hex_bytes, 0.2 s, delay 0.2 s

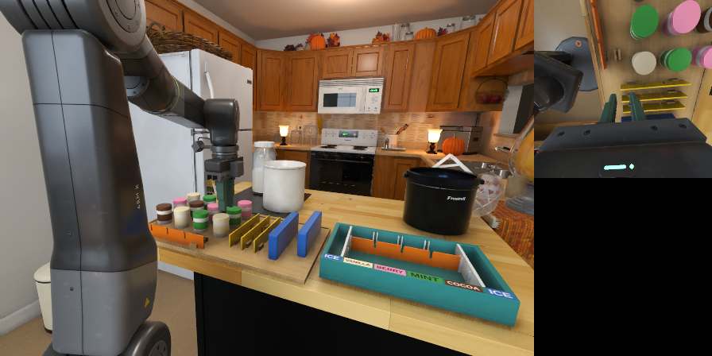R -102 213 638, 1 100 0, 40 0 92, 22. Base. Camera 337, 0 22 98, 100 -2 0

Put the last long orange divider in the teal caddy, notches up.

A5776B816800800800CC3800800800
